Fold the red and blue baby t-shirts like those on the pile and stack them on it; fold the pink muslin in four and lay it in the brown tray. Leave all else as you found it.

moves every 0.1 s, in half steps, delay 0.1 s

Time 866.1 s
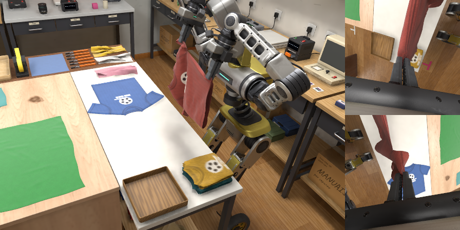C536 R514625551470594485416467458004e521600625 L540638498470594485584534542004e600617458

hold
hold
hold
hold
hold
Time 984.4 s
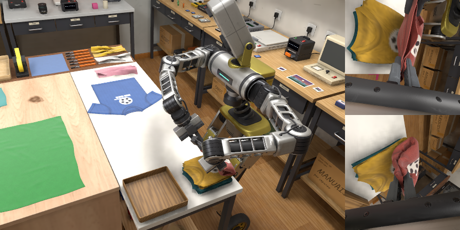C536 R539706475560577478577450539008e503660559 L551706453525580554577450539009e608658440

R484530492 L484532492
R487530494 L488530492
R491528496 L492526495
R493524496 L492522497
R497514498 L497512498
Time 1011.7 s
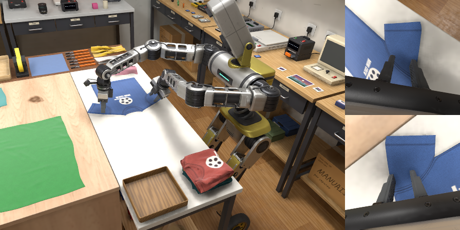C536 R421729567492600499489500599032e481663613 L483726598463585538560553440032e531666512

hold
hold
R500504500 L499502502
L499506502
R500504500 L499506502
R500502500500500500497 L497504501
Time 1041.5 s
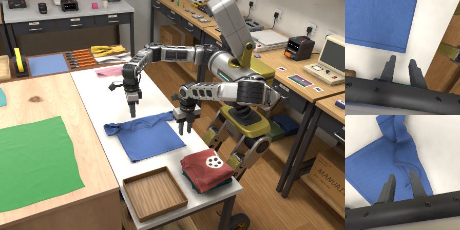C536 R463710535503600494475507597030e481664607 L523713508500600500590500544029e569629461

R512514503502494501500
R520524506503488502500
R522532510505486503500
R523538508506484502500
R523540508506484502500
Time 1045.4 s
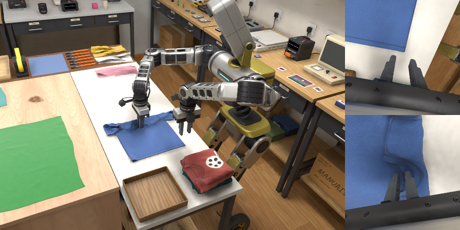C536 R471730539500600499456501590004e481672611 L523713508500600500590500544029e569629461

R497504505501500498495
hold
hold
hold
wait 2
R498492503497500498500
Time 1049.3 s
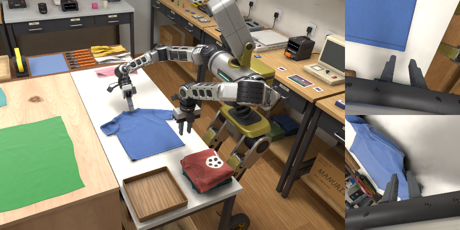C536 R459726564531572438485568572019e492682649 L523713508500600500590500544029e569629461

R488484526510510495500
R489482524510510495500
R491480518512510496500
R497478512517514496500
R503476509520518499503
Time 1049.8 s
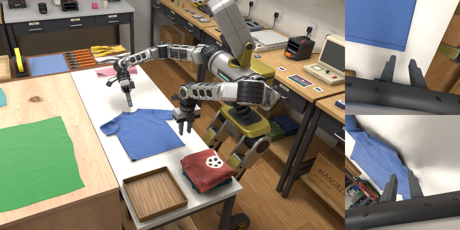C536 R456722569529577443495561579023e492679651 L523713508500600500590500544029e569629461

R511474509522518500500
R514472511523518498500
R519468512521518497500
R523468512520516499500
R523468512520514499500
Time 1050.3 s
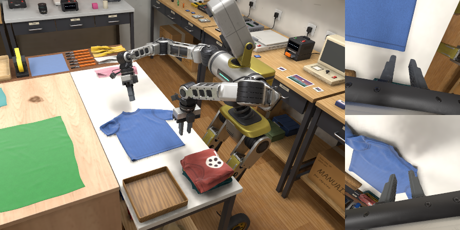C536 R459714572521586454511544589026e493673653 L523713508500600500590500544029e569629461

R520470513518514497503e499476502
R512482508510510499500
hold
R501500498
hold
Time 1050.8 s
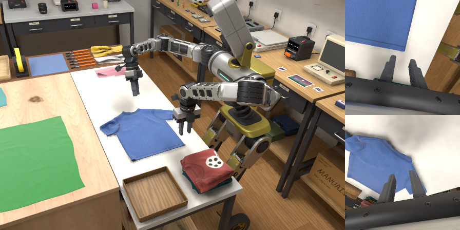C536 R463709575518591463520533592029e493669654 L523713508500600500590500544029e569629461

hold
hold
R512500500506506499500 L499502502
R526500500508514498500 L497504501
R536500499510518499500 L497508501500498500500
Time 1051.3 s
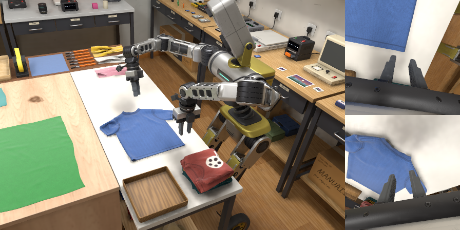C536 R465709574517592465523531592029e493669654 L523713508500600500590500544029e569629461

R540502500513522499500 L496508502
R546504499516524498500 L494510501
R549504498517526499500 L494510501
R552504497517528499500 L496510502502498501500
R553506499518530497500 L496512502
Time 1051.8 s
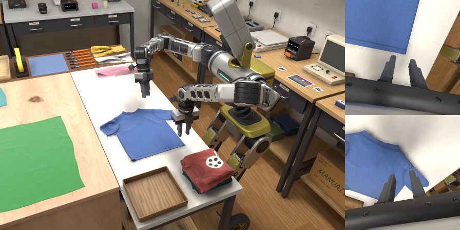C536 R478709574510596476546517587029e494668655 L522716509500600500589500545029e567630461

R555508500518532497500 L494514501500498500500
R553510499517532499500 L494512501
R554514497516532501500 L496512502
R553520496515532503500 L496512502500498500497
R549524498513532501500 L496512502
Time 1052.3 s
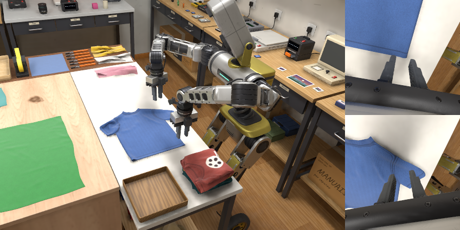C536 R493713573505599489570505571029e491667651 L521719509500600500588500547025e565632462

R546528499511530502500 L494512501
R544530498511528502500e486502477 L496512502
R540528497511526502500 L496512502
R533526497509522501500 L497510501500498500500
R527524498508516503500 L499508502
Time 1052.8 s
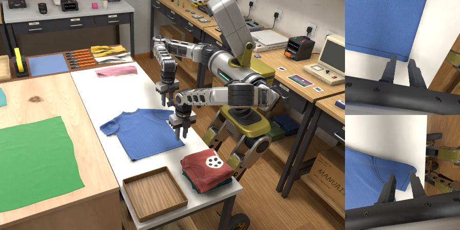C536 R504721573501600498585500552029e488669644 L520722510500600500588500548026e562633463

R517514499504510500500
hold
hold
hold
R501512498 L501512498
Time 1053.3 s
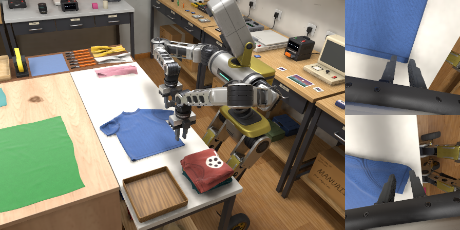C536 R506722573501600500588499548029e487670642 L520723510500600500588500548026e562634463

R502526497 L501524498
R500532496501500503500 L501530498
R500530496 L501526498
R501518498 L501516498
L501506498
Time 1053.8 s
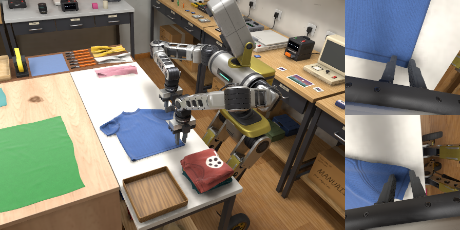C536 R506729572500600500588500548029e486673641 L520729509500600500588500548026e560636463

hold
R500500500
L500500500
R500504500 L500504500
R500508500 L500506500
R500508500
R500506500
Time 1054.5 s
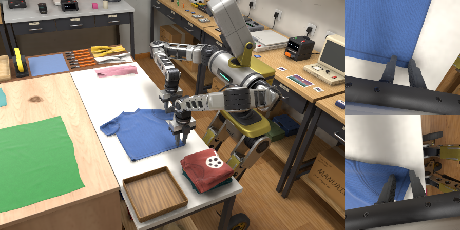C536 R506730572500600500588500548029e487674641 L520730509500600500588500548026e560637463

hold
L500502500
L500504500
hold
R500504500 L500502500
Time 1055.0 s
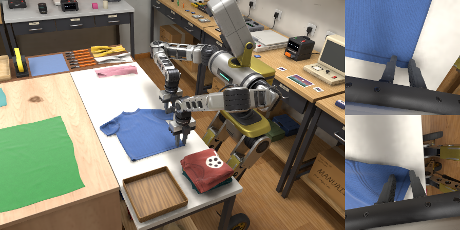C536 R507730572499600500588500548029e487674641 L520730509500600500588500548025e560637463

L500504500
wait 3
R498504499500500500497 L498504499500502500497
hold
R497502498500500500495 L498504499500500500497
R495502497 L497504498
R495504497500500500497 L495504497500500500497
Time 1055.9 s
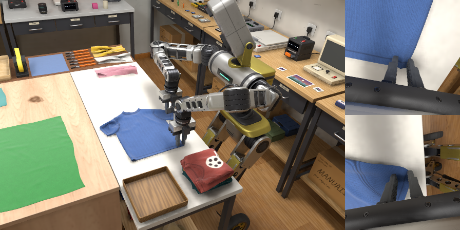C536 R506730571500600500588500548023e486674641 L520730509499600500588501547019e560637463

R495504497
R494504498500500500496 L497504498501500498497
R494504498 L494504498
R494504498500502500496 L495506497500500500497
R495506497 L495506497
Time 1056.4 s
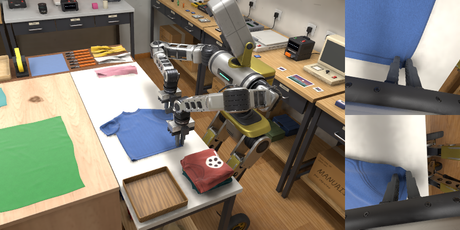C536 R505730571500600500588500548012e486674641 L518730509500600500588500547011e559638463

R495506497500500500494 L497506498500500500495
R493506496500500500494 L495506497500500500495
R494506498500500500495
R496504500
hold
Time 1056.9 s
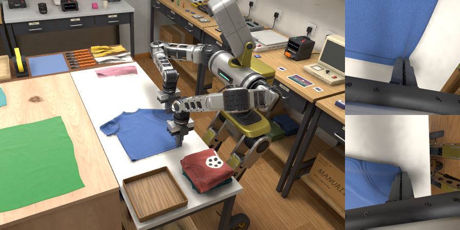C536 R504730570500600500588500548002e486674640 L518730508499600500588501547003e559638463

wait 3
R510500499502500497500 L509502497
R521494497503500495500 L519498496501500498500
R529486495504500493500 L528494494
R533480493504500493500 L533490493
R535478489503502492500 L539490492
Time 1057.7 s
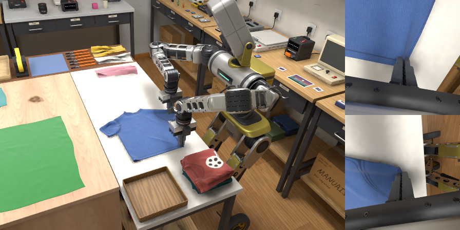C536 R508729570503600502588497548002e485674638 L521730507500600500588500547003e562637461

R537476490503502492500 L541490491
R537474490504502493500 L540490490498502499500
R536474488503502495500 L540492490e532502480
R535474487503502495500 L539494492501502498500e534516472
R531476489503502495500 L536494492e532512476
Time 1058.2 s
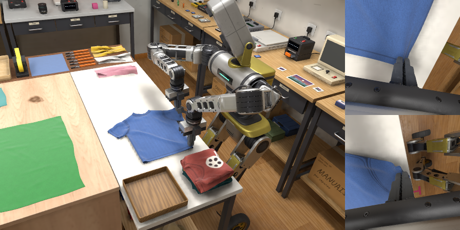C536 R517722567509600505588490546002e483672630 L532727505500600500589500546003e570635456

R525478490503502495500 L531496492500504500500
R520484491 L525498495
R512492493 L514498497
R504498498501500498500
hold
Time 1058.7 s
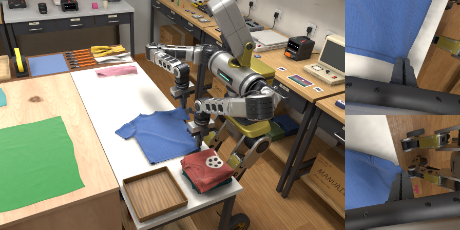C536 R524717564512599507589486544002e481670623 L540726503500600500590500545003e577636452

hold
hold
hold
R492492497 L499498497501500498500
R485484493498500499500 L498496496502500497500
R482480491 L497496498502500497500
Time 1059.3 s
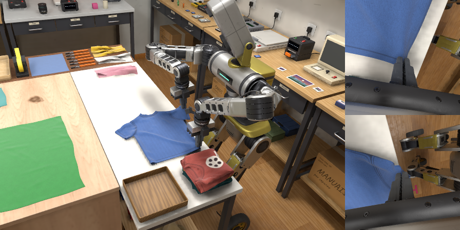C536 R523717564512599507589486544002e481670623 L539726503501600501590499544003e577637452

R479478489 L496496500500500496500
R477478488 L494494498500500496500
R474480485500502500500 L493494496503500495500
R469482485501502498500 L492494495504500493500
R465486485502500497500 L492494495504500491500
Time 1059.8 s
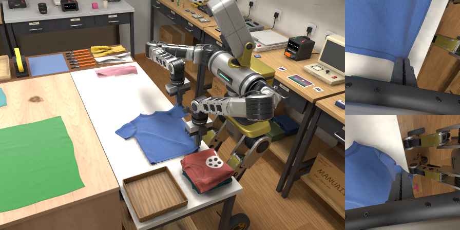C536 R516710561513599506589486544002e481667623 L538724502506600503589494545003e577637452

R461488482502500494500 L489494495506500487500
R460488481504500491500 L485494493508500484500
R458490480505500489500 L485496493509500482500
R458496480506500490500e496496483 L485498493509500482500
R461504480506500487500e497490479 L489500495509500482500
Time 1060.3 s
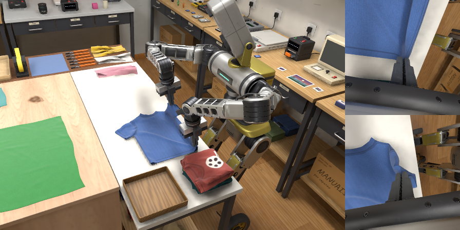C536 R505707556521597509587477543002e481666620 L535723501519598509587478544003e573640452

R461512480507500485500e498488477 L492502495509500482500e486506503
R461522480508500484500e498498473 L493504496510500480500e480518506
R461528482508500484500 L492504497510500480500
R466532483508500484500 L492506497509500482500
R468532484507500485500e500508467 L495506497509500482500
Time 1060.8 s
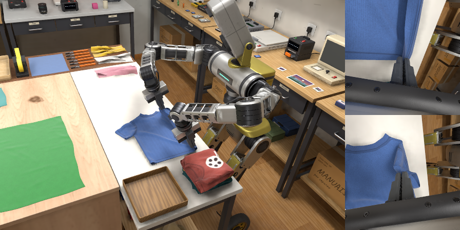C536 R495712551535592516583461541002e480667612 L532723499536591518582459541003e567645453

R469530485508500488500e501500465 L497506498508500484500
R471528486506500490500e502502468 L497506498506500487500
R475530487505500489500 L497506498506500487500
R477528488505500489500 L497506498506500487500
R480526490505500492500e504506467 L495506497505500489500
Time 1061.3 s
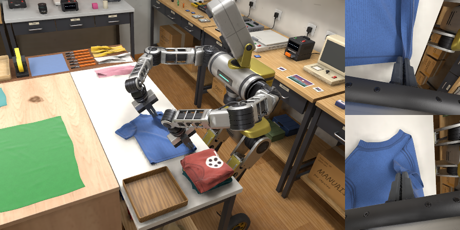C536 R487720547546586522577449538002e481670603 L531725499549584524575445538003e563651455

R482526491504500493500e504500467 L497508498505500492500
R484522492503500492500e505504470 L498506499504500493500
R487520494502500494500 L498506499503500492500
R492512497502500497500
hold
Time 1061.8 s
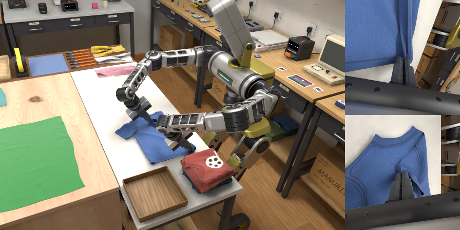C536 R483726545552582524574443536002e482671597 L530726498555579527571439535003e560653456

R500500500
hold
hold
R503500499501498498500 L494496498
R504498500502498497500 L488494497
R506500502503498495500 L484494495502500501500
